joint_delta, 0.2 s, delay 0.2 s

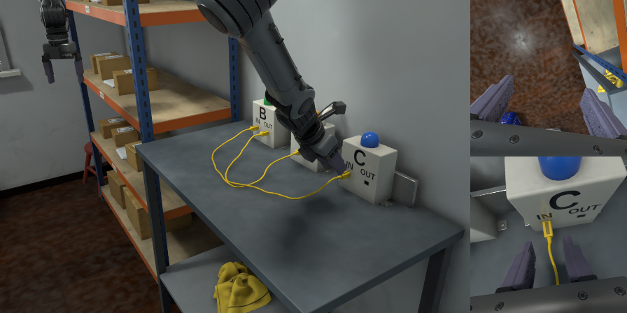R joints 10 61 -54 81 -3 -26 -93, 468 -504 891, 59 -17 -79, -28 -96 0, 40. L joints -12 80 -20 118 -65 -23 -26, 269 431 1012, 0 0 -100, 65 -76 0, 94. Torso joints 646. Base. Camera -359 -939 1337, 67 62 -42, 67 -74 -3

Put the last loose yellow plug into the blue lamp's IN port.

R415630500697551429556500 L500500500500500500500500
